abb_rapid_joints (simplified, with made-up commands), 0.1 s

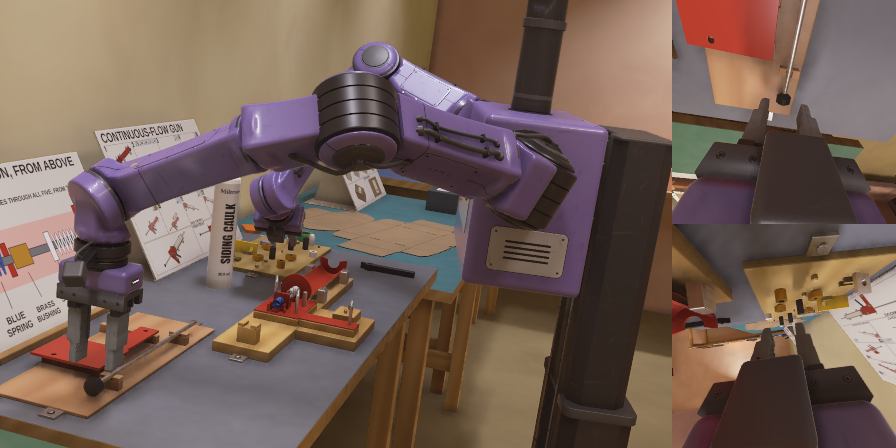R joints 118 29 29 106 -62 -111 14, 463 -370 76, -2 -81 -58, 100 -2 0, 32. L joints 113 42 40 74 -40 -75 -62, 590 354 62, 0 0 -100, -98 19 0, 41. Torso joints 769. Base. Camera 228 1367 492, 7 -98 -21, -99 -10 12
T_ROB_R: MoveAbsJ [118.3,28.9,29.5,106.1,-61.6,-111.4,14.3], v10, fine, tool0;
T_ROB_R: g_MoveTo 32.1;
T_ROB_L: MoveAbsJ [112.6,41.6,40.0,73.9,-40.4,-75.2,-61.8], v10, fine, tool0;
T_ROB_L: g_MoveTo 41.3;
Set_torso [768.8];
Set_base [0.0,0.0,0.0];

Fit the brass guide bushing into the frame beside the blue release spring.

T_ROB_R: MoveAbsJ [116.6,29.7,28.8,105.0,-64.6,-110.0,13.2], v150, fine, tool0;
T_ROB_L: MoveAbsJ [112.6,41.7,40.0,73.9,-40.4,-75.2,-61.9], v10, fine, tool0;
